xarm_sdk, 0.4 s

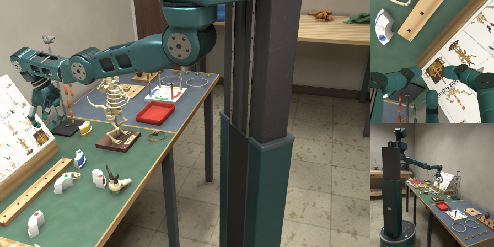R 447 -474 977, 20 -25 -95, 81 -51 30, 36, tips 0 -26 152, 23 13 153, -23 13 152. Base. Camera 420 764 1592, -33 -80 -50, -91 41 -4
arm.set_servo_cartesian([447.2, -473.5, 977.2, 162.3, 5.6, 56.1])
arm.set_gripper_position(205)
arm.move_thumb(0.0, -25.7, 152.3)
arm.move_index(22.8, 13.2, 152.8)
arm.move_middle(-22.7, 13.1, 152.4)
base.move(0.0, 0.0, 0.0)

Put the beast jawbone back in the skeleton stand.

arm.set_servo_cartesian([427.9, -423.6, 919.2, 175.9, 5.9, 87.3])
arm.set_gripper_position(206)
arm.move_index(22.8, 13.3, 152.7)
arm.move_middle(-23.1, 13.7, 153.0)
